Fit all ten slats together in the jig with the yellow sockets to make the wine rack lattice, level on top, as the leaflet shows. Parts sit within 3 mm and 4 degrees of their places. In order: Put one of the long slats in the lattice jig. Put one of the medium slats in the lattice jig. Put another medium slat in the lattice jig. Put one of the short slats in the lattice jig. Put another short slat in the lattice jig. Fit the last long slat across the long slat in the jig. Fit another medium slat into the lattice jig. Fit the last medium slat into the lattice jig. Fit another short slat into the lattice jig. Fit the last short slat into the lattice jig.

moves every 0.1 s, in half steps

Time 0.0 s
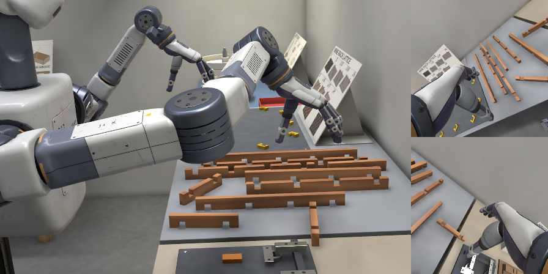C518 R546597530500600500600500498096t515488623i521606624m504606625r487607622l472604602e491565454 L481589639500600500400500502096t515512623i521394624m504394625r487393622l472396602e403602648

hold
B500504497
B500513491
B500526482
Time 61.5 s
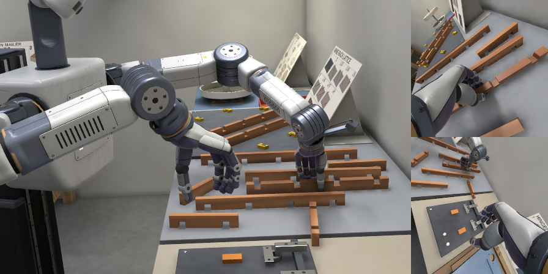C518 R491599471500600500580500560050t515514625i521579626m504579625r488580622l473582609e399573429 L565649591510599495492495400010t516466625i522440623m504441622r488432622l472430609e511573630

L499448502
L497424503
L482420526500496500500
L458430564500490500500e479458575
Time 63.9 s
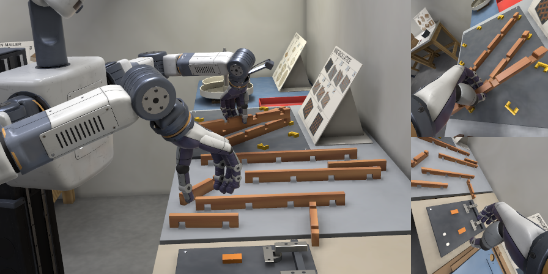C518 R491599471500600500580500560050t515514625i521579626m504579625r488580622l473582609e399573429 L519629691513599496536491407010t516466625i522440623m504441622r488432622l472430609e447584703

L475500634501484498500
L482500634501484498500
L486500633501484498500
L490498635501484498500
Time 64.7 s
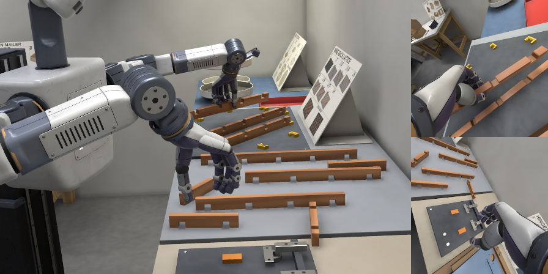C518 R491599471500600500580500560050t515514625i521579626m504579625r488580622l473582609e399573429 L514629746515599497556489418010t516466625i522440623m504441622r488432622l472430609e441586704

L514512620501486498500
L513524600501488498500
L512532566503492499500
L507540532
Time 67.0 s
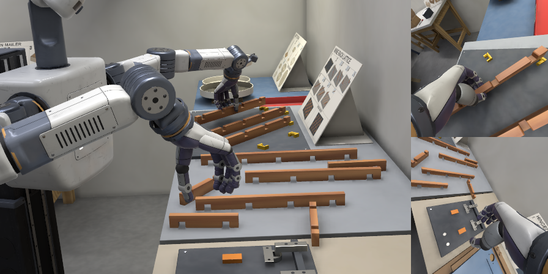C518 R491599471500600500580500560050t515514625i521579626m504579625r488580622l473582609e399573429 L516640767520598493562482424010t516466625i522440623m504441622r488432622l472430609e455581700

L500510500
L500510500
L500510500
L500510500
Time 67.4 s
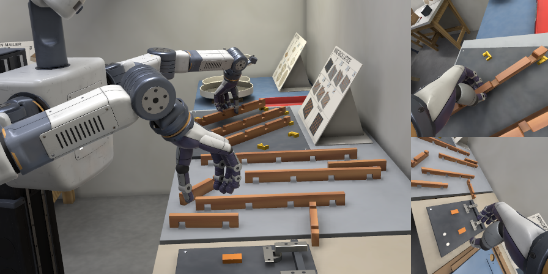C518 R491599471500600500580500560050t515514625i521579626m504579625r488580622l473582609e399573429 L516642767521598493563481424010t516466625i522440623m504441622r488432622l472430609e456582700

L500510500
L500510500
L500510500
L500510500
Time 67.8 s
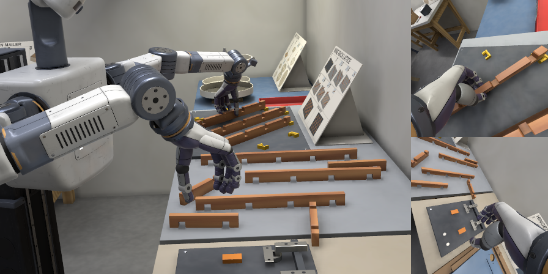C518 R491599471500600500580500560050t515514625i521579626m504579625r488580622l473582609e399573429 L516645767521598493563481424010t516466625i522440623m504441622r488432622l472430609e456582700

L500510500
L498510499
L498510499
hold
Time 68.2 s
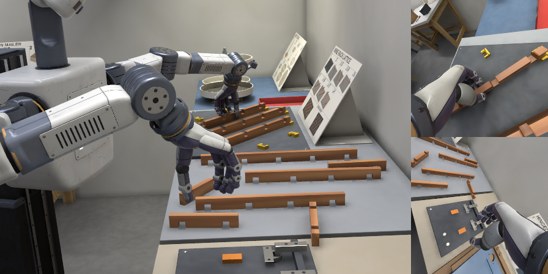C518 R491599471500600500580500560050t515514625i521579626m504579625r488580622l473582609e399573429 L516647767521598493563481424010t516466625i522440623m504441622r488432622l472430609e457582700

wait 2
Lt501483495i499507498m500507497
Lt500495499i500502499m500502499
L500502500t500501500i500499500m500499500r500499500l500499500
Lt500503499i500497500m500496500r500496500l500496500
Lt500506499i500494500m500494500r500494500l500494500
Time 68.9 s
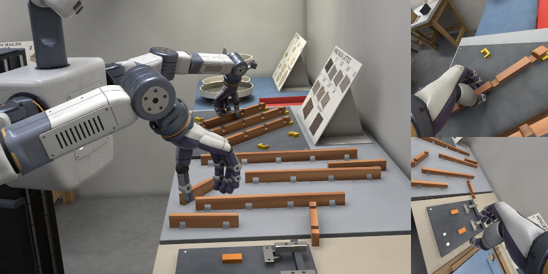C518 R491599471500600500580500560050t515514625i521579626m504579625r488580622l473582609e399573429 L516647767521598493563481424015t516468626i522438623m504439622r488431622l472428609e457582700

L500496500t499509499i500490502m500491502r500497500l500498500
L500480500t499506499i499493502m500495502r500503500l500503500
L500460500500502500500t499502499i499499501m500499502l500505500
L500440494500508500500t500499500i499503501
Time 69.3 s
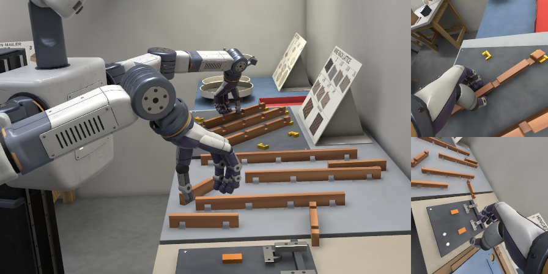C518 R491599471500600500580500560050t515514625i521579626m504579625r488580622l473582609e399573429 L516642767521598493562481424029t515475624i521431625m504432624r488431622l472429609e456582700

L499428485500518500500m500500501
L495438466500536500500i500501500
L490458450499554502500e417532517
L487474440501564503500e412534515
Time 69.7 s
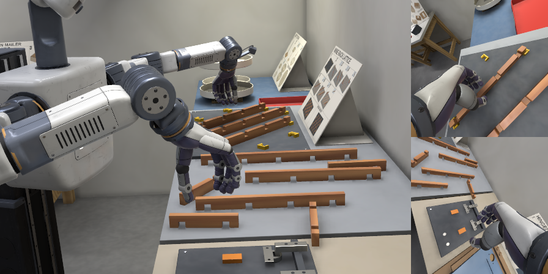C518 R491599471500600500580500560050t515514625i521579626m504579625r488580622l473582609e399573429 L515630759517598488538482409027t515474625i521433625m503432625r488431622l472430609e444584703

L491484437500566500500e420532510
L490490439502566501500
L491494437499566502500
L491496437499566502500
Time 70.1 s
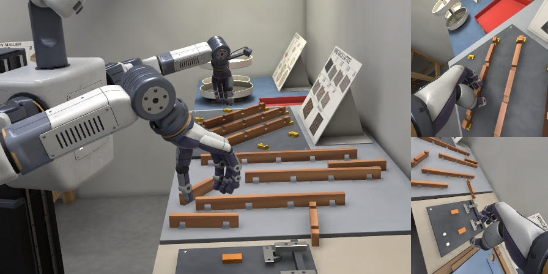C518 R491599471500600500580500560050t515514625i521579626m504579625r488580622l473582609e399573429 L512628746509598483494483402027t515474625i521432625m503432625r488431622l472430609e429590705

L491498437500566500500
L491498437502566501500e451520495
L491500437502566501500e460522494
L491500437500566500500
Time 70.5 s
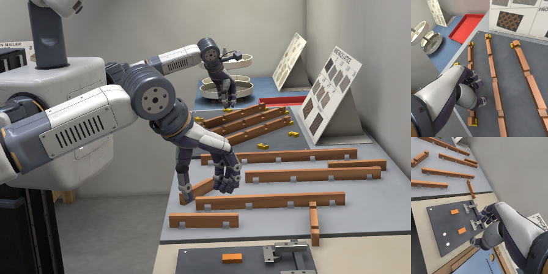C518 R491599471500600500580500560050t515514625i521579626m504579625r488580622l473582609e399573429 L510628734500598482450485415027t515474625i521432625m503432625r488431622l472430609e419593704

L491502437500566500500
L491500435500566500500
L491500435500566500500e477514494
L489500436500566500500e477514494
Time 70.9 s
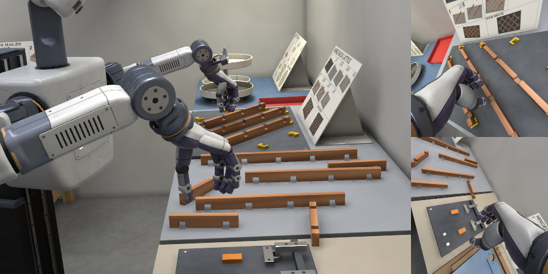C518 R491599471500600500580500560050t515514625i521579626m504579625r488580622l473582609e399573429 L508628720492598485417485446027t515474625i521432625m503432625r488431622l472430609e413595702

L491500437501566498500e483514494
L491500437501566498500e487510495
L490500435501566498500e491508497
L488500434502566501500e494508498
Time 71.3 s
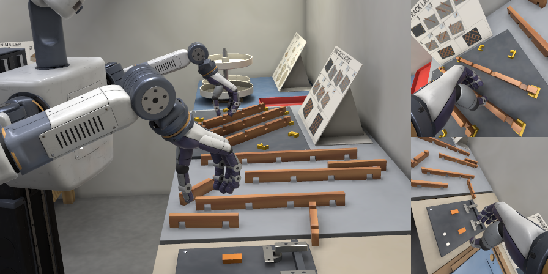C518 R491599471500600500580500560050t515514625i521579626m504579625r488580622l473582609e399573429 L506628708487599491402486489027t515474625i521432625m503432625r488431622l472430609e410598701

L489500436500566500500e503508499
L491500437501566498500e506504500
L490500435501566498500e508504501
L489500436500566500500e512504502
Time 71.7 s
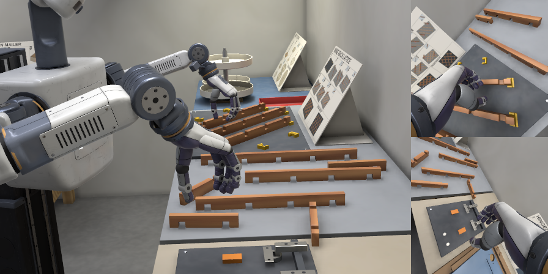C518 R491599471500600500580500560050t515514625i521579626m504579625r488580622l473582609e399573429 L504628695486599499407487534027t515474625i521432625m503432625r488431622l472430609e410599701

L489500436498566499500e520504503
L489500436499566497500e522500504
L490500435499566497500e524498504
L489500436498564499500e530496505
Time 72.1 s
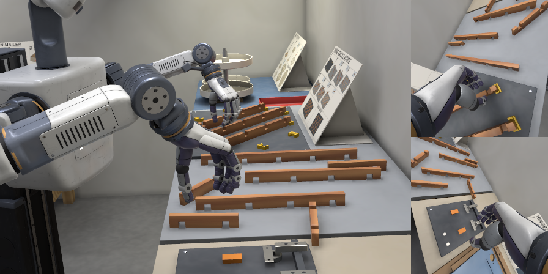C518 R491599471500600500580500560050t515514625i521579626m504579625r488580622l473582609e399573429 L502628683488599504428488569027t515474625i521432625m503432625r488431622l472430609e414599702

L487500436500564500500
L489500436500566500500
L489500436499566497500
L489502436498566499500e543490505
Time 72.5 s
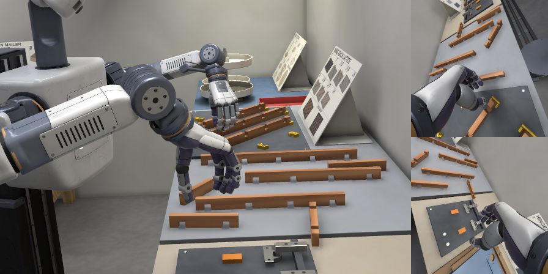C518 R491599471500600500580500560050t515514625i521579626m504579625r488580622l473582609e399573429 L499628669493599510472489595027t515474625i521432625m503432625r488431622l472430609e422596703

L486502438498564499500
L487500436498566499500
L486500438498564499500
L489500436498566499500
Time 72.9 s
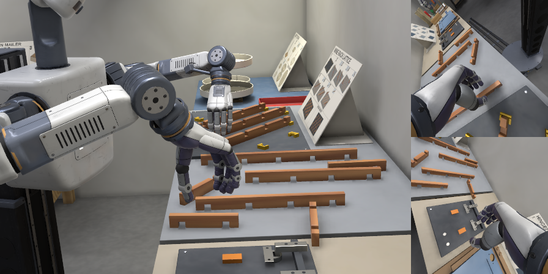C518 R491599471500600500580500560050t515514625i521579626m504579625r488580622l473582609e399573429 L497628656498599511517489598027t515474625i521432625m503432625r488431622l472430609e431593704

L488500438497564501500
L489500436497564501500
L489500441497562501500
L493500461498540499500
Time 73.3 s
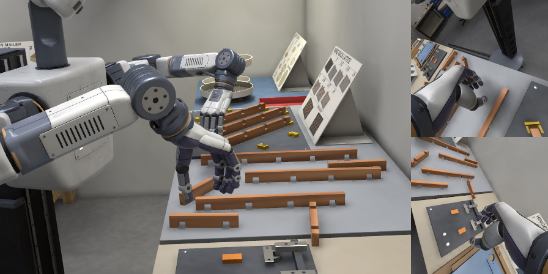C518 R491599471500600500580500560050t515514625i521579626m504579625r488580622l473582609e399573429 L495628645502599510554491584027t515474625i521432625m503432625r488431622l472430609e444586703

L497500486498516499500
L498500499
hold
hold
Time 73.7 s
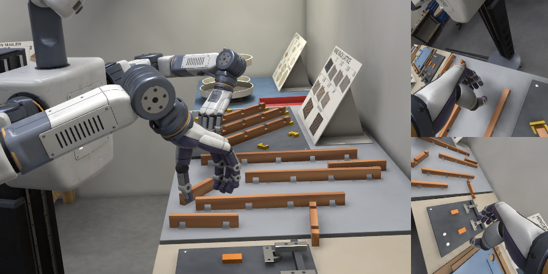C518 R491599471500600500580500560050t515514625i521579626m504579625r488580622l473582609e399573429 L495628643503600509560491580027t515474625i521432625m503432625r488431622l472430609e446585703

L496500475500524500500
L492500450500550500500
L489500436497566501500
L491500437497566501500
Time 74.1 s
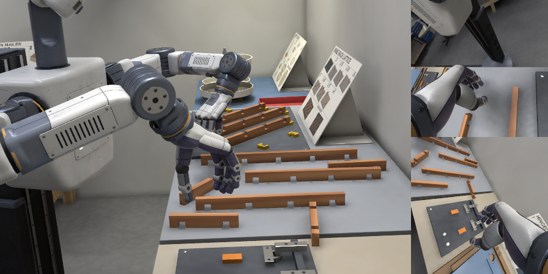C518 R491599471500600500580500560050t515514625i521579626m504579625r488580622l473582609e399573429 L493628634505600507583492555027t515474625i521432625m503432625r488431622l472430609e456581700

L488500438497566501500e583458458
L488500438497566501500
L490500439497564501500
L488502438499564502500
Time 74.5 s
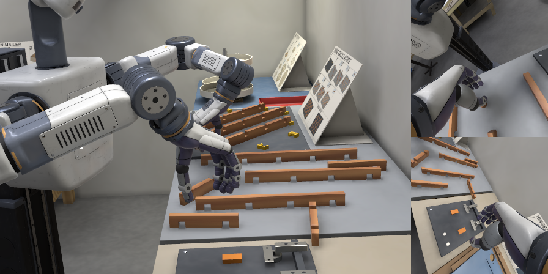C518 R491599471500600500580500560050t515514625i521579626m504579625r488580622l473582609e399573429 L491628621507600502599493512027t515474625i521432625m503432625r488431622l472430609e474572691

L489504436499566502500
L489504436499566502500e581468423
L489508436497564501500e573468416
L489510441497562501500
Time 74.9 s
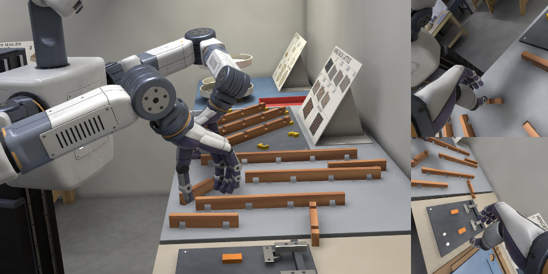C518 R491599471500600500580500560050t515514625i521579626m504579625r488580622l473582609e399573429 L489630608506600499594494467027t515474625i521432625m503432625r488431622l472430609e490566675

L491514448499556502500
L493514455499548502500
L494522464499538502500
L495522473499528502500
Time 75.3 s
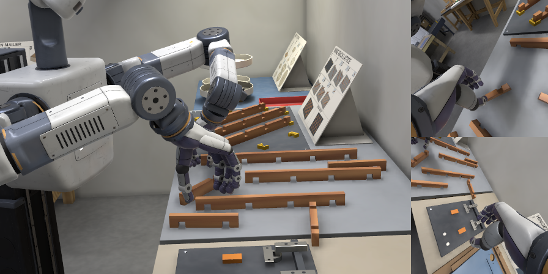C518 R491599471500600500580500560050t515514625i521579626m504579625r488580622l473582609e399573429 L488633600504600497581495441027t515474625i521432625m503432625r488431622l472430609e500564661

L497520484500516500500
L500514494500508500500
L500508500
hold
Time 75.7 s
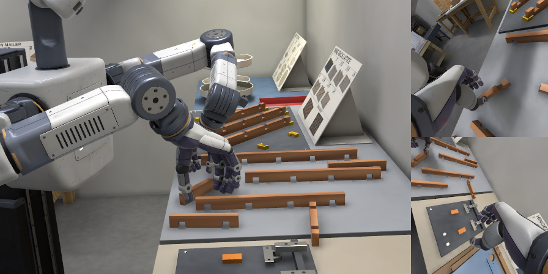C518 R491599471500600500580500560050t515514625i521579626m504579625r488580622l473582609e399573429 L487636598504600497575495434027t515474625i521432625m503432625r488431622l472430609e502566657

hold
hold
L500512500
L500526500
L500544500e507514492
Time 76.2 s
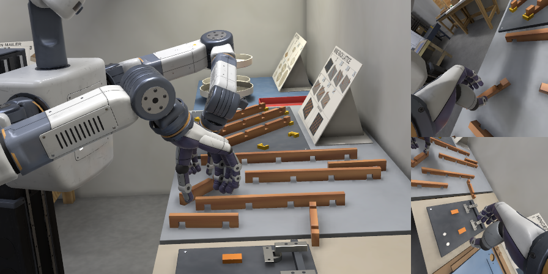C518 R491599471500600500580500560050t515514625i521579626m504579625r488580622l473582609e399573429 L487638598504600497576495435027t515474625i521432625m503432625r488431622l472430609e503567657

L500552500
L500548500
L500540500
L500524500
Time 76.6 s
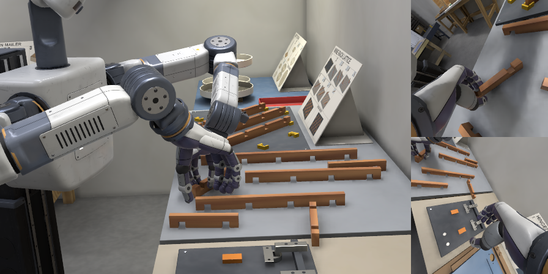C518 R491599471500600500580500560050t515514625i521579626m504579625r488580622l473582609e399573429 L487647598504600497576495435027t515474625i521432625m503432625r488431622l472430609e504571655

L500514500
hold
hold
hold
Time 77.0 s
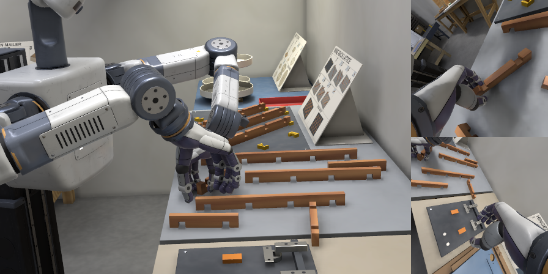C518 R491599471500600500580500560050t515514625i521579626m504579625r488580622l473582609e399573429 L487650598504600497576495435027t515474625i521432625m503432625r488431622l472430609e504572655

L498486499
L500472500
L500456500
L499448502e491468512
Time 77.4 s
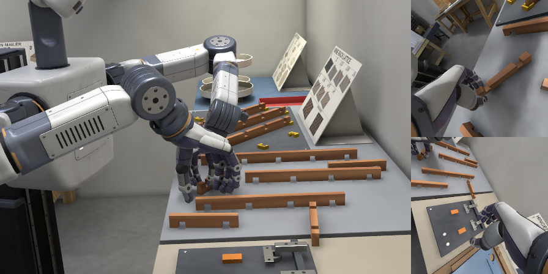C518 R491599471500600500580500560050t515514625i521579626m504579625r488580622l473582609e399573429 L487644598504600497575495435027t515474625i521432625m503432625r488431622l472430609e504570656

L500450500
L500462500
L500476500
L500488500
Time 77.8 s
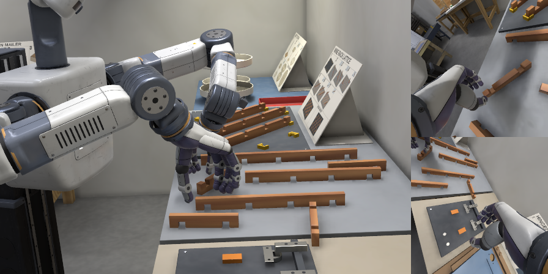C518 R491599471500600500580500560050t515514625i521579626m504579625r488580622l473582609e399573429 L487636598504600497576495435027t515474625i521432625m503432625r488431622l472430609e502565657

hold
hold
hold
L488500487500496500500
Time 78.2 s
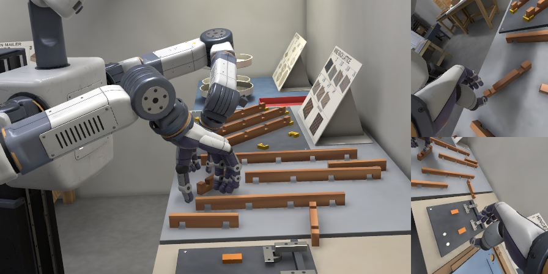C518 R491599471500600500580500560050t515514625i521579626m504579625r488580622l473582609e399573429 L487636598504600497576495435027t515474625i521432625m503432625r488431622l472430609e502565657

L477506477500494500500
L473530473500494500500
L480556478500494500500
L490564488e514528479
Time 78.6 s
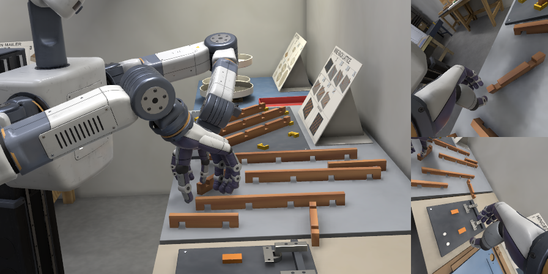C518 R491599470500600500580500560050t515514625i521579626m504579625r488580622l473582609e399573429 L482643593504600498578495438027t515474625i521432625m503432625r488431622l472430609e505568652

L497554497e509520488
L499534502
L500516500
L500506500
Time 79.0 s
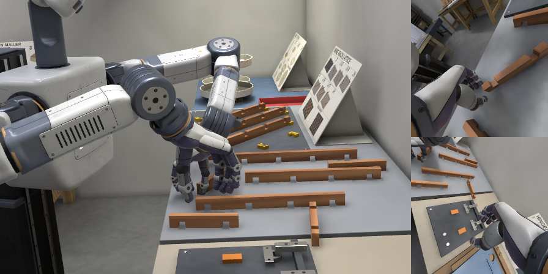C518 R491599471500600500580500560050t515514625i521579626m504579625r488580622l473582609e399573429 L482649593504600497579495438027t515474625i521432625m503432625r488431622l472430609e506571650

hold
hold
hold
Lt501487499i501505500m500506501
Lt502483498i500511497m501511496
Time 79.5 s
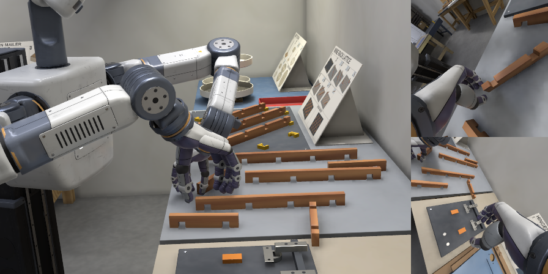C518 R491599471500600500580500560050t515514625i521579626m504579625r488580622l473582609e399573429 L482649593504600497579495438017t516468624i522435625m504435626r488431622l472430609e506572650

Lt502482497i500511497m501511496
Lt502485496i499511496m501511495
Li499510496m500510494
Li499510496m500510494
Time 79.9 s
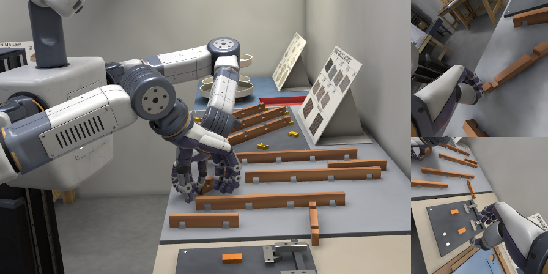C518 R491599471500600500580500560050t515514625i521579626m504579625r488580622l473582609e399573429 L482649593504600497579495438000t517455622i521444622m504449619r488431622l472430609e506572650

Li500510496m500508495
Li500510496
Li499510495m501503498
hold
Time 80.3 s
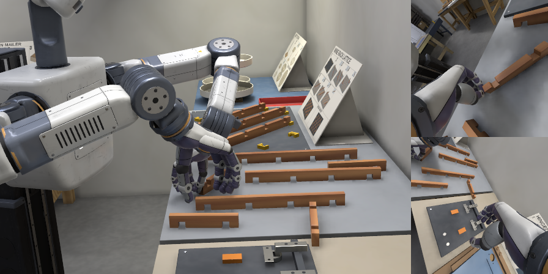C518 R491599471500600500580500560050t515514625i521579626m504579625r488580622l473582609e399573429 L482649593504600497579495438000t517456623i521447621m505456615r487431622l472430609e506572650

Li499510495
hold
hold
L501500498t498519501i501483504m500481508r500499500l501498500
L503500497500498500500i500483504m500481509
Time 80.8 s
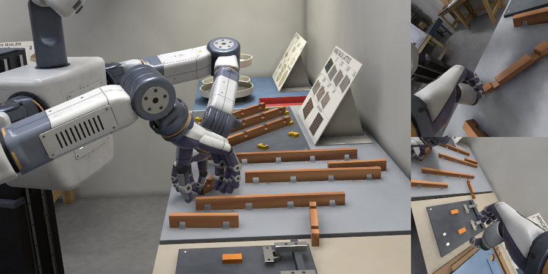C518 R491599471500600500580500560050t515514625i521579626m504579625r488580622l473582609e399573429 L482649593504600497579495438000t517459623i522445622m506452617r487431622l472429609e506572650

L503500497500496500500m499483508
L503500497t499506501m498489504
L503500497500498500500i499499500m499493501
L504500499
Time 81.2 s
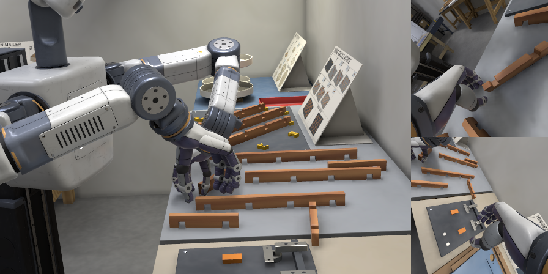C518 R491599471500600500580500560050t515514625i521579626m504579625r488580622l473582609e399573429 L483649592504600497580495440030t515476624i521431625m504431625r487430622l473428609e506572650

L507500509m500499500
L514500520
L522500533
L529500542
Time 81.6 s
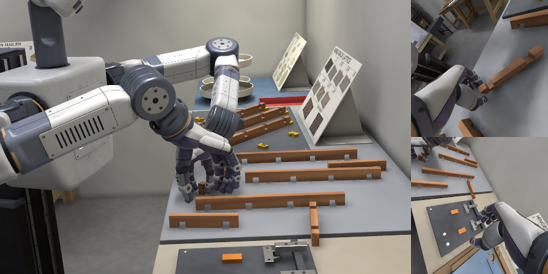C518 R491599471500600500580500560050t515514625i521579626m504579625r488580622l473582609e399573429 L486649596504600497580495440030t515476625i521431625m504430625r487430622l473428609e505572654

L536500553
L542500560e471496558
L538500558500498500500e470494553
L535500551e474496542
